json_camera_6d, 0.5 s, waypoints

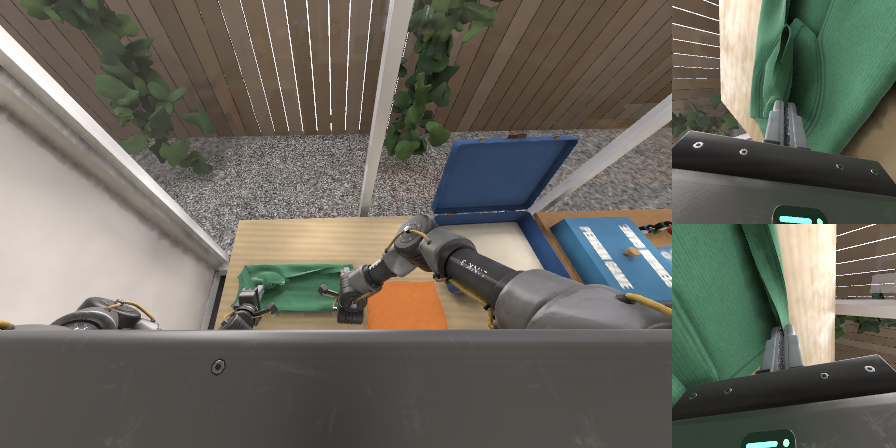R 40 181 845, 0 -34 94, -3 -94 -34, 4. L -271 236 801, 0 -27 96, 3 96 27, 4. Base. Head 0 58. Camera 839, 0 -53 -85
{"right": {"position": [0.040, 0.181, 0.845], "rotation": [-0.999, 0.031, 0.012, -0.033, -0.940, -0.340], "gripper": 0.004}, "left": {"position": [-0.271, 0.236, 0.801], "rotation": [0.999, -0.032, -0.008, 0.033, 0.961, 0.274], "gripper": 0.004}, "base": [0.000, 0.000, 0.000], "head": [-0.001, 1.013]}

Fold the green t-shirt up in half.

{"right": {"position": [0.040, 0.181, 0.843], "rotation": [-1.000, 0.030, 0.008, -0.031, -0.950, -0.310], "gripper": 0.019}, "left": {"position": [-0.271, 0.236, 0.799], "rotation": [0.999, -0.033, -0.007, 0.034, 0.968, 0.249], "gripper": 0.014}, "base": [0.000, 0.000, 0.000], "head": [-0.002, 1.012]}
